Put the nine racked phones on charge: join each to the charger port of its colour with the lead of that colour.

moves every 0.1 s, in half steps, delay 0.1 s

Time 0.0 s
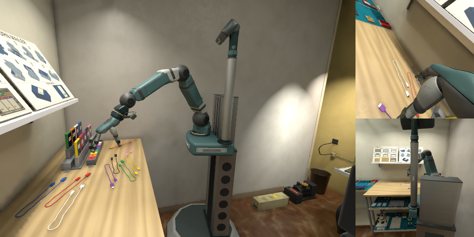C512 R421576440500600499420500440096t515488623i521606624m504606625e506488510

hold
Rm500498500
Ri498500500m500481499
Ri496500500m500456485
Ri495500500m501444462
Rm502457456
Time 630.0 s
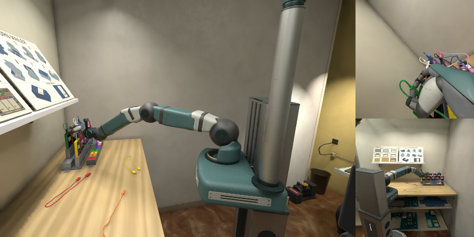C512 R339573498403507477477499597001t520535606i519558608m506545563e470536450

hold
Rt500511494i502490494
Rt499507497i501493497
hold
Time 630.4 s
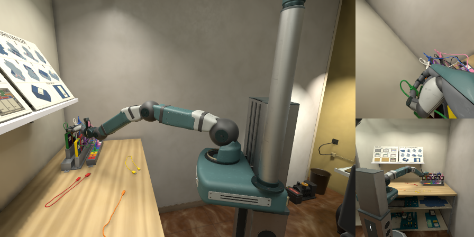C512 R339573498403507477477500597001t519535606i518558608m506545563e470535450

hold
Rt500508496i501492496
Rt501509495i502491495
Rt501511494i502490494
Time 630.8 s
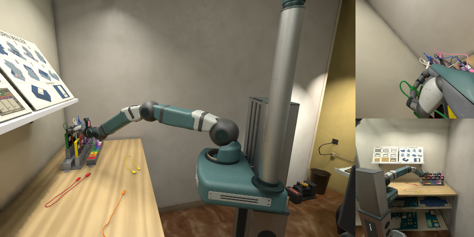C512 R339573498403507477477500597001t518535606i518558608m506545563e470535450

Rt501512493i503488493
Rt501514493i503487492
Rt500512494i501489493
R500502500t500508497i498493496m500501499
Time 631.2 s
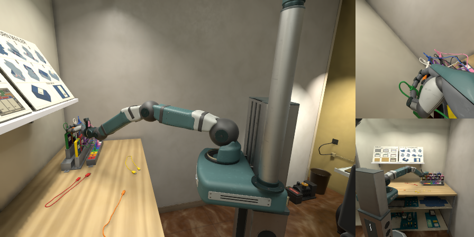C512 R339573498403507477477500597001t518535607i518558608m506545563e470535450

R499506498t501508496
R499508498t501509495i502491495
Rt501511494i502490494
R500510500t501512493i502488493m500499501
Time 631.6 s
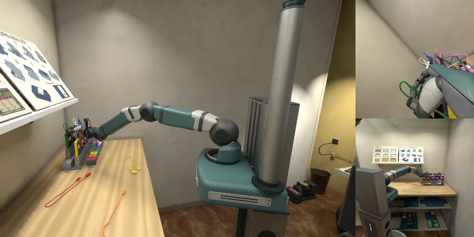C512 R339573498403507477477499597001t518535606i519558608m506546562e470535450

Rt501514492i502487492
R499510498t501515491i503486491
hold
Rt501515492
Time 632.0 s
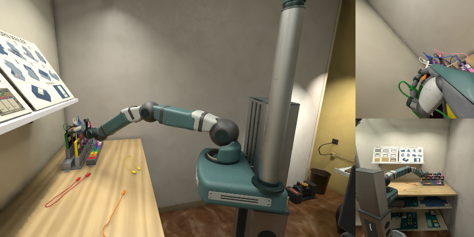C512 R339574498403507477477499597000t518536606i522557608m506545563e470535450

R498506501
hold
R497508500
hold
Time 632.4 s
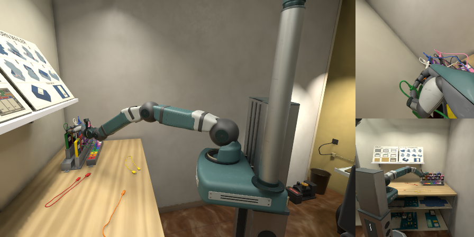C512 R339574498403507477477499597001t518536606i519558608m506545563e470536450

hold
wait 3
R497506500
R496506498
R493506497
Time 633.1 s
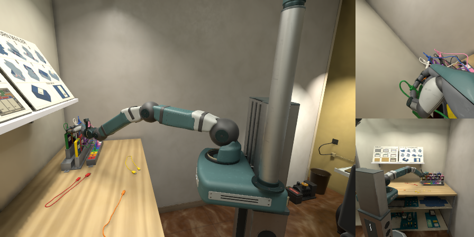C512 R339574498403507477477499597001t518536606i519558608m506545563e470536450

R493506497
hold
R496506498
hold
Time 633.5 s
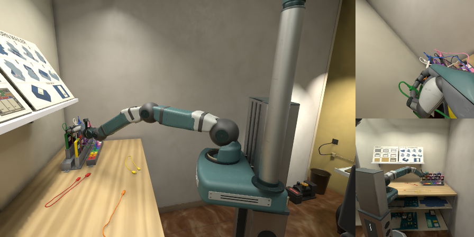C512 R339574498403507477477499597001t518536606i519558608m506545563e469536450

R499506498
hold
R498506501
R497506500
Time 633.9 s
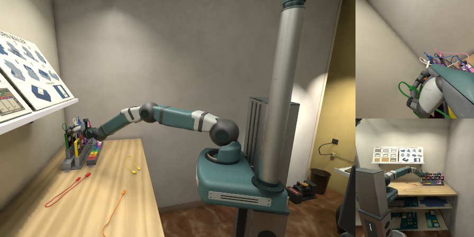C512 R339574498403507477477499597001t518536606i519558608m506545563e469536450

R496506498
hold
R499506498
R499506498500500500500
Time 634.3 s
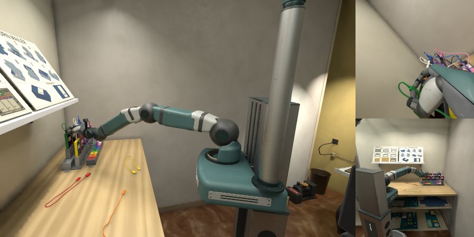C512 R338574498403507477477499597001t518536606i519558608m506545563e469537450

hold
hold
R500502500
R500498500
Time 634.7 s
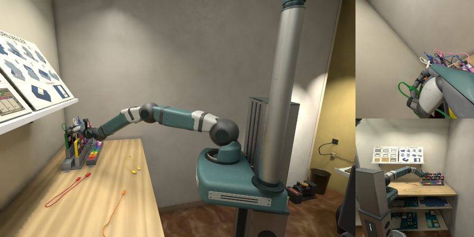C512 R339574498403507477477499597001t518536606i519558608m506545563e469536450

R498496501
R501490502
R507478503t502514492i502487492
R515468504500502500500t501512493i501488493
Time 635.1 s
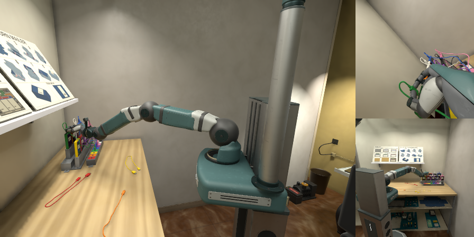C512 R339571498403507477477499597001t518536606i519558608m506545563e470534449

R531474510t501508496i501492496
R547486516500504500500t501506497i502493497
R564492519500506500500
R581494522502508499500t501508496i502492496
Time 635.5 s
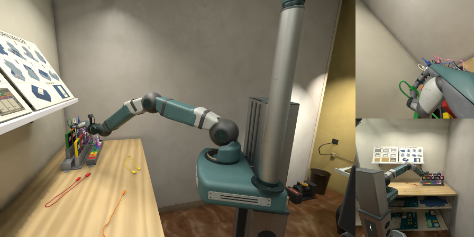C512 R349567501402507480480499598001t518535607i519558609m506545563e474521451

R589500526504508492500t501509495i501491494
R587508530510508483500t501510495i501490494
R578520535518508470500t501512494i501489493
R568530538524504461500t501513493i502488493
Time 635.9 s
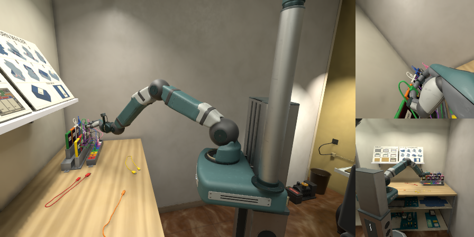C512 R365569507402517486485495599001t518535607i519558609m506545563e480510452

R555536537527500454500t502514492i503487492
R544538538527498452500t501512493i502489493
R537540535526494450500t502513493i503488493
R535540536524492451500t501509495i502491495
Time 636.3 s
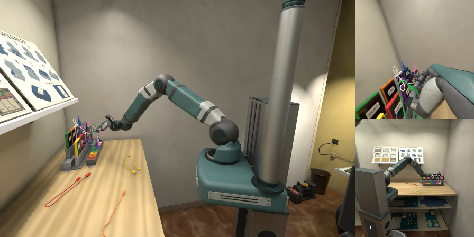C512 R378579516416554493479480596001t518535607i519558609m506545563e486503455

R534540535523488452500t501510494i502490494
R534542535522486451500t501511494i499489493
R536542534520484452500t501510495i500490494
R536542534518482453500t501509496i499491495
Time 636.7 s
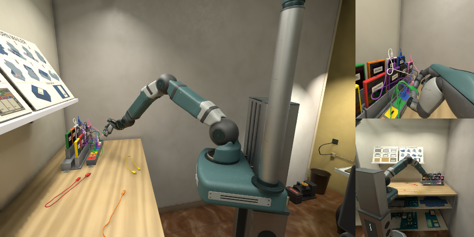C512 R385588523438578497464475590000t518536606i521558609m506545563e488503458

R536542534518478453500t501508496i499493495
R537544532516476453500t501506497i500494496
R536546531514474454500t501507496i501493496
R536546531512472455500t501506497
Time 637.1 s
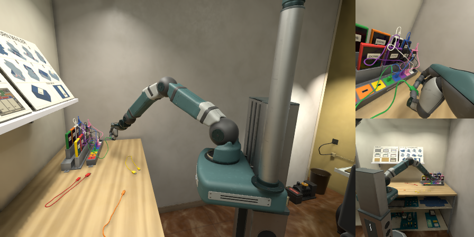C512 R394598530469595500442481579001t518535607i518558608m506545563e488507462

R536552531509472457500t501507496
R537556532507474461500t501506497
R532556531505480472500
R524554527503488483500
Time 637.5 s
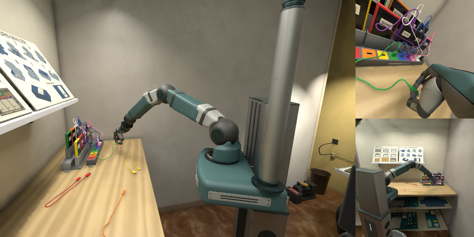C512 R403610536498600503424496565001t518535606i518558608m506545563e487515467

R517552525
R515548521502502499500
R511544516500504500500
R508538514
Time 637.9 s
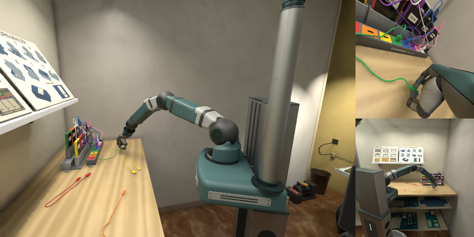C512 R407621541503600504422500563001t518535606i518558608m506545563e487524471

R504532509
R502524503
hold
R500504500
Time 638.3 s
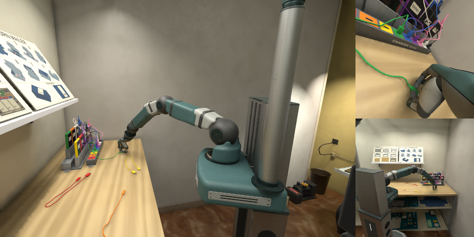C512 R408627543503600504423500563001t518535606i518558608m506545563e486530473

hold
hold
Rt500508496
hold
Rt500509496i502492496
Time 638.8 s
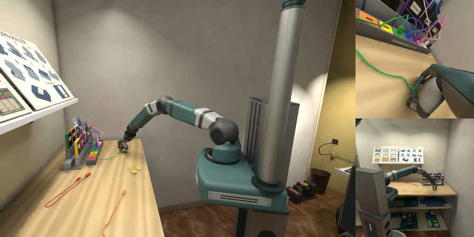C512 R408627543503600504423500563001t518535606i518558608m506545563e486530473

Rt500510495i502490495
Rt500511494i502489494
Rt501512493i502488493
Rt502514492i503487492
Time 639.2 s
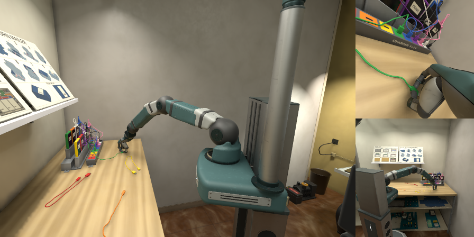C512 R408627543503600504423500563001t517535606i518558608m506545563e486530473

Rt501512494i502489494
R500504500t501510495i502490495
R500508500t501508496i502492496
R500510500t501506497i501494497
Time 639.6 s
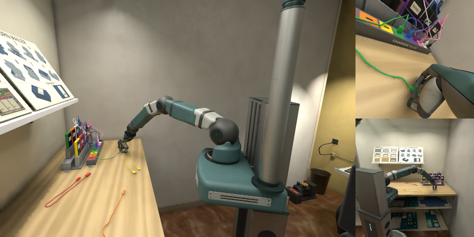C512 R408627543503600504423500563001t517535606i518558608m506545563e486530473

Rt501505498i501495498
Rt500504498i500496498
Ri500497499m500500501
Rm500500502
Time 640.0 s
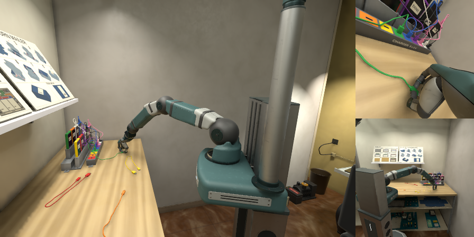C512 R408627543503600504423499564001t517535606i518558607m506545564e486530473

Rt500503499m500500503
Ri500498500m500499503
Rm500499503
Rm500499503
R500506500t500501500i500499500m500500501
R500502500t500499500i500499500m500501499
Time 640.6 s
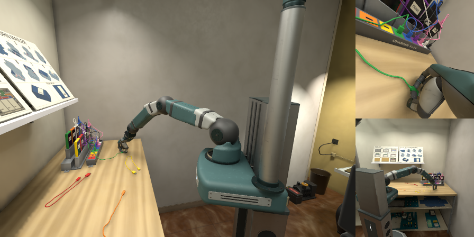C512 R408627543503600505423499564001t517535606i518558607m506543567e486530473

R500500500t500498500i500502500m500500498
Rt500497501i500504500m500500498
Rm500500499
R497500500t500499500
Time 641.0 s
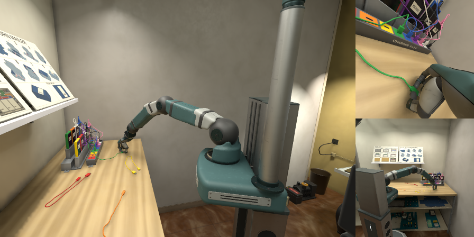C512 R408627543503600504423500563004t517533606i518559607m506544566e486530473

R496500498
R498500497t500500499
hold
Ri499500500
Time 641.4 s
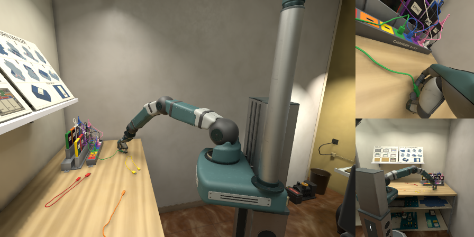C512 R407627542503600504423500563006t517532606i518562607m506544565e486530473

hold
hold
R501494502
R501488502
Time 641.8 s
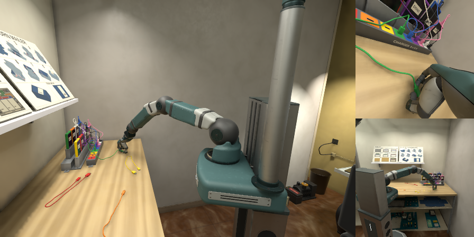C512 R407627542503600504423500563006t517532606i518562607m506544565e486530473

R501490502i500501500m500500503
Rm500500506
Rt501500500m500500506
Rt501504500i501495500m500500506
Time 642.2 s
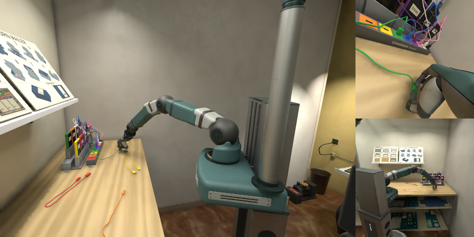C512 R407626542503600504423500563006t517532606i518562608m506544568e486529473

Rm500500504
Rt500504500
Rt500499500i499500500
Rt500500499i500499499m500500499
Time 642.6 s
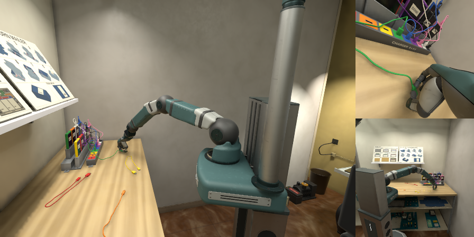C512 R407626543503600504423500563002t518534606i519559608m506544574e486529473

Rm500500497
Ri500498499
Rt500501500m500500497
Rt500501500m500500497
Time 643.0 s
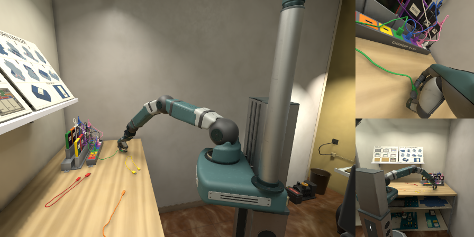C512 R407626543503600504423500563002t518534605i518559607m506544571e486529473

R499502498i500498500
R499504498m500500498
R499506498
R499508498t500502499i500498499
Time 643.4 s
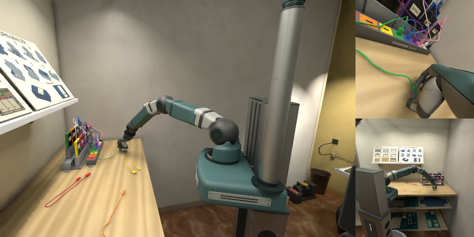C512 R407626542503600504423500563002t518534606i518558608m506544569e486530472

R499508498
R499508498
hold
hold
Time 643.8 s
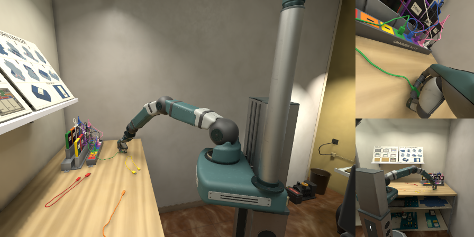C512 R407627542503600504423500563001t518534606i518558607m506544568e486531473

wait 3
Rt501505498i501495498
Rt501510496i502491496m500500499
Rt502514493i503487493m500501498
R499504498m500500497
Rm500500497
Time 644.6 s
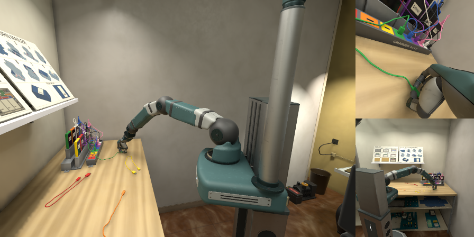C512 R407627542503600504423499563001t518535606i518558608m506544567e486531473

Ri503487492m500500497
hold
hold
R500480500
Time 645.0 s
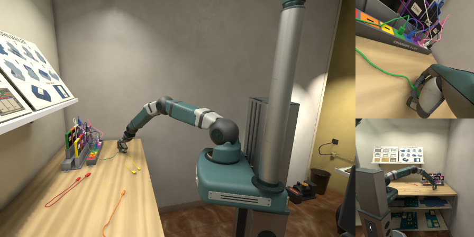C512 R407627542503600504423499563000t518536605i518557607m506544564e486531472

R499456498500500500500
R494434495501504504500
R488426486499510513500
R476428473498518526500
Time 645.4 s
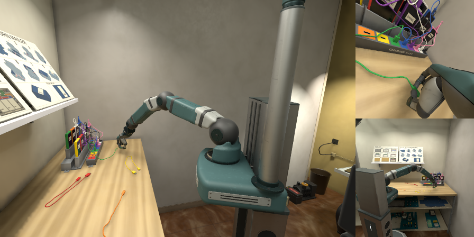C512 R406617541500600504424497565000t518536605i518557608m506544563e487525471

R467434460496524537500
R461438454492526545500t501512495m500501499
R460440450490526548500
R459442448487524551500
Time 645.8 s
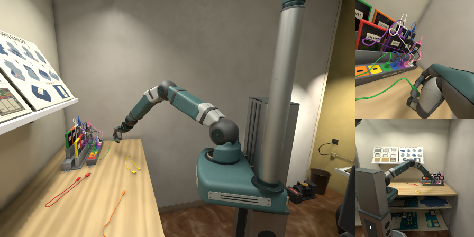C512 R396601531468595502443479579000t518537605i518557608m506545563e489508463

R461442447485522552500
R462444446484518550500
R463446448482514551500
R462448446479512551500
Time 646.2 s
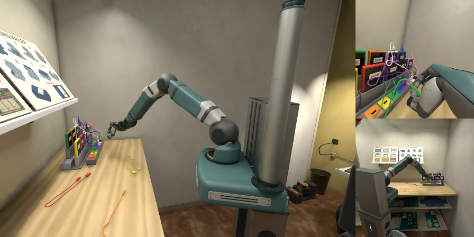C512 R388589522439579500462471588000t518537605i518557608m506545563e489503459

R462448446478510552500
R464448445477506550500
R464450445475504552500
R457452445474500550500
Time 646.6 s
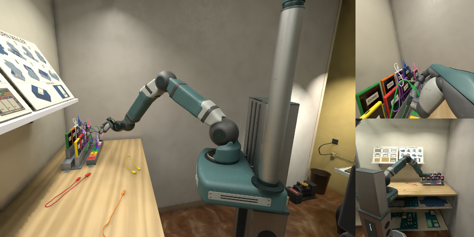C512 R379577510414550493478475594000t518537605i518557608m506545563e487500454

R447454445476496546500
R434462451481492535500
R423472459487492524500t500511495i503486491
R417482468492492513500
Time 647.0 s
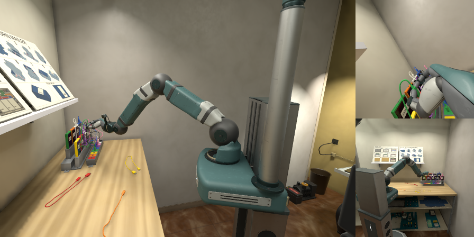C512 R364566498403519483480486597000t518537605i518557608m506545563e481506449

R418492474496492505500
R429504479500494500500
R445514485502494499500
R463526492
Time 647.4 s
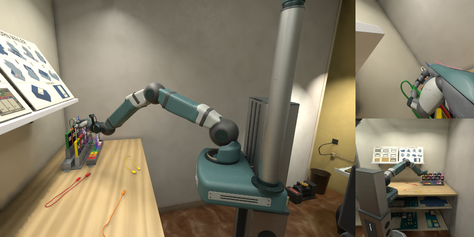C512 R349566492404516478476487596000t517537605i519557608m506545563e474516447

R479532498
R490522500
R497506500500500500500
Rt502513494i503486492
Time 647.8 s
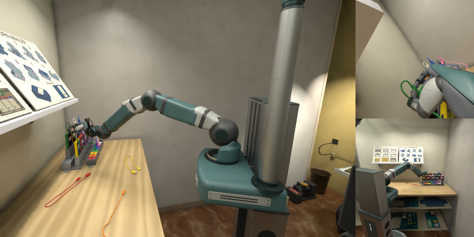C512 R346571492404516477475486596000t517537605i519557608m506545563e472522447

hold
hold
hold
hold
R490500510494500499500t502511494i503487492
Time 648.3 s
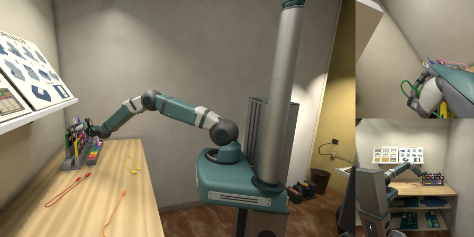C512 R346570492404516477475487596000t517537605i518557608m506545563e472522447

R479500519492502499500t501510495i502488493
R477500523491502497500t501509496i502489494
R477500523491502497500t501508496i502490494
R482502520492502499500t501508497
